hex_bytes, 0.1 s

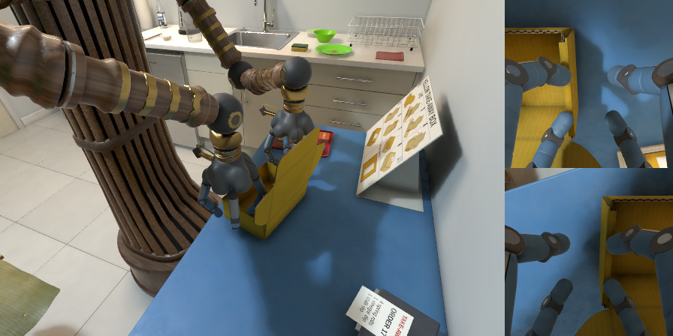R -65 534 500, 1 100 1, 99 -1 12, 64, tips 0 -42 179, 41 0 178, -1 41 178, -42 0 179. L 104 535 712, -1 100 -1, -11 1 99, 64, tips 0 42 179, 41 1 178, -1 -42 178, -42 0 179. Base. Camera 1408, -2 62 78, 100 3 0

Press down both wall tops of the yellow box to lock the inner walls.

7FF80675F800800800AAC8008008008008008007FD8108118008008007F880477A800800800AB880080080080F7F980B7FF809812800800800800800800
